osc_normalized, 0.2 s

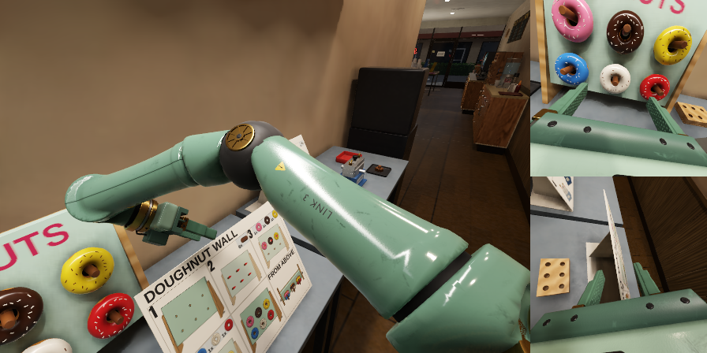R 532 -257 289, -22 -74 -63, -85 -16 49, 52. L 470 32 177, 95 19 -25, 19 -98 0, 104. Base. Head -43 26. Camera 122 -62 642, 66 -61 -44, -68 -73 0

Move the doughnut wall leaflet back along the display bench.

[-0.022, -0.078, 0.107, 0.011, -0.041, 0.015, 0.05, 0.000, 0.000, 0.000, 0.000, 0.000, 0.000, -0.90, 0.000, 0.000, 0.000, 0.000, 0.000]
